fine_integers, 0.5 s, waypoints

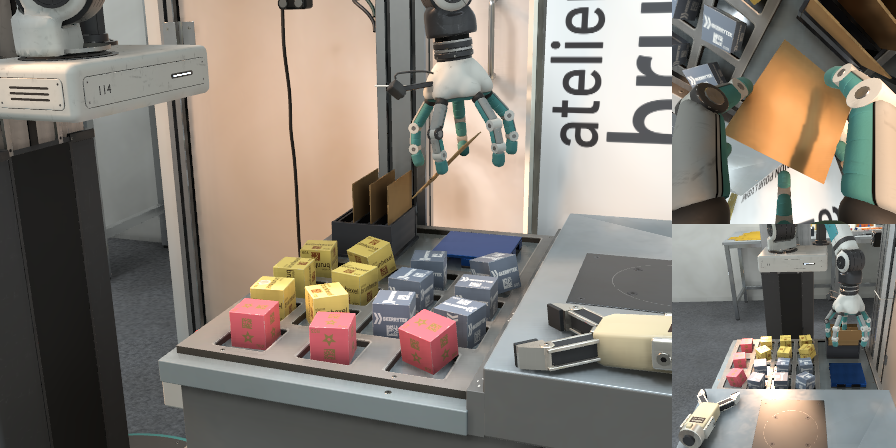R 587 283 170, 12 0 -99, 26 96 4, 126, tips 0 -65 150, 73 -24 147, 42 59 148, -45 62 147, -73 -24 147. Base. Camera 978 -974 446, -43 86 -28, 90 43 -4
58705,28264,16957,4064,29952,315,12582,0,-6452,14960,7257,-2373,14684,4171,5861,14842,-4457,6191,14701,-7260,-2372,14684,0,0,0

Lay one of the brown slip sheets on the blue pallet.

62653,28353,8108,4301,31684,-69,11119,0,-5980,14976,7316,-2367,14640,3890,5338,14914,-4489,6186,14642,-7319,-2366,14640,-1,-3,0
